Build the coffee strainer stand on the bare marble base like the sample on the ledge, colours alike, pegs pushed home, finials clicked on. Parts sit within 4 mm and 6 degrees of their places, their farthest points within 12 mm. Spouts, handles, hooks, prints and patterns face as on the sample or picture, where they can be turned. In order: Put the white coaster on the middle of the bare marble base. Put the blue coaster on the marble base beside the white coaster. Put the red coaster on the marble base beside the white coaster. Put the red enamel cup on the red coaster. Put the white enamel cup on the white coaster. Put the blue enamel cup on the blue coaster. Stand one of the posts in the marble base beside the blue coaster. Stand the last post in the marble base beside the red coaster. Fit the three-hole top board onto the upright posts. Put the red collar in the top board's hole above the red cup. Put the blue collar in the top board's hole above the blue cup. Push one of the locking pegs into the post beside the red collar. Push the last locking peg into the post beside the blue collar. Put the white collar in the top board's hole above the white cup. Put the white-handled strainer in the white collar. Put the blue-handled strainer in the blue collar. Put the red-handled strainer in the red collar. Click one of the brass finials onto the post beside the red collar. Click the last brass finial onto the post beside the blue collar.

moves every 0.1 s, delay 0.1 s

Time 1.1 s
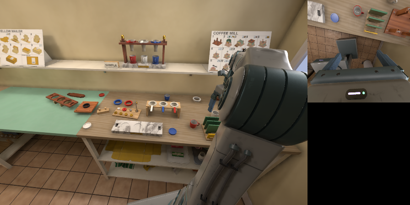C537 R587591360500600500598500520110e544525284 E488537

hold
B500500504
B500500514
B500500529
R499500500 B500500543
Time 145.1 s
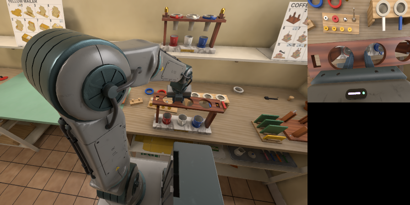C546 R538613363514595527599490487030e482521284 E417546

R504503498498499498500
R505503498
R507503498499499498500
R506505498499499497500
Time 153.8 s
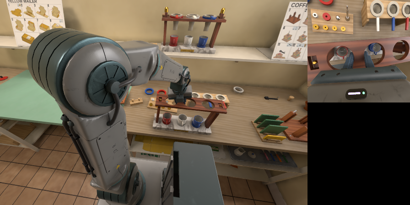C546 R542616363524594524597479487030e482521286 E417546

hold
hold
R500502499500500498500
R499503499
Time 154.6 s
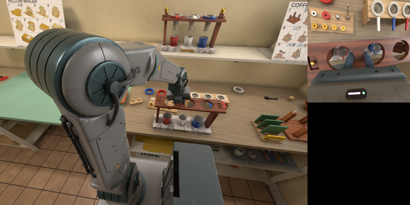C546 R541617363526594524596476487030e481521286 E417546

hold
hold
hold
R497505500500500502500
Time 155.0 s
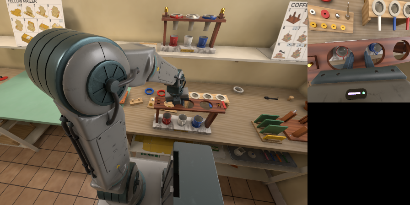C546 R540619363528593523596475488030e481521286 E417546

R496510500
R497512500
R499511501
R501511501499500499500
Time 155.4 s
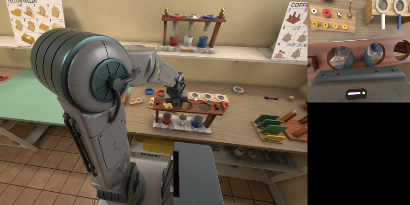C546 R539623363525594524597478488030e482521288 E417546

R501510500
R501508500
hold
hold
R500502500500500499500
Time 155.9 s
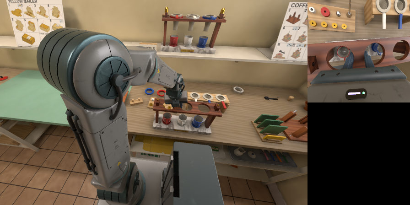C546 R539624363526594523596476488030e482521289 E417546

R501500500500500500518
R501499500
hold
hold
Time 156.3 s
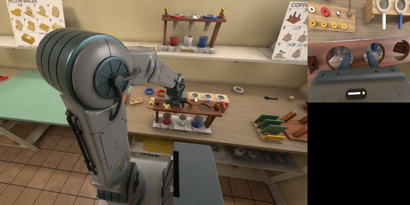C546 R539624363526594523596477488048e482521289 E417546

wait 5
R499500500
hold
hold
hold
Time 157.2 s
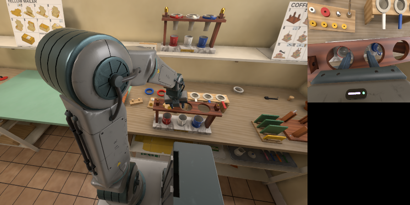C546 R539624363526594523596477488048e482521289 E417546

R498491498
R495481496500500500540
R489468496500501500540
R485464502500502501533
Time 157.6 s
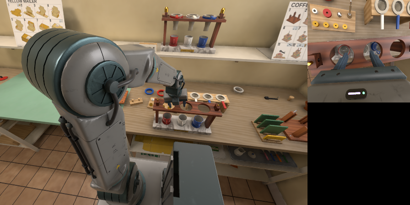C546 R537619362526594523596477487081e481521285 E417546

R485480521501506502500
R487503541501509504500
R488517552501510504500
R489520553502510504500e504511551
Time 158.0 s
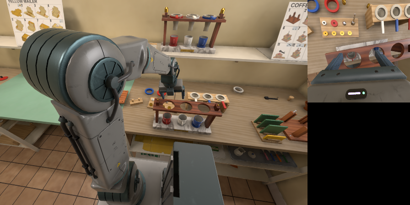C546 R531614376524595521595481476099e480522292 E417546

R490517551503510504500
R492515553502510504500
R490514555502510504500
R489515554503510505500
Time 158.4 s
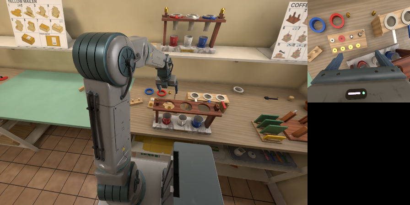C546 R527620395522595520592487463099e481527308 E417546

R490518552503510505500
R491523550502510504500
R491528548502509503500
R492532544502508503500
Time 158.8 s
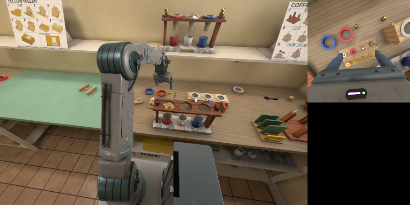C546 R522631420518596520585494448099e481542332 E417546

R493537540502507503500
R495540537502507503500
R499542530502505502500
R503542522502503501500
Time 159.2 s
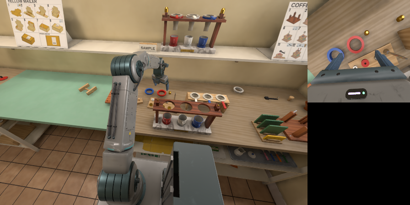C546 R520647436516597520580499440099e482557348 E417546

R504534512
R503522506
R502510502
R501503500500500500500
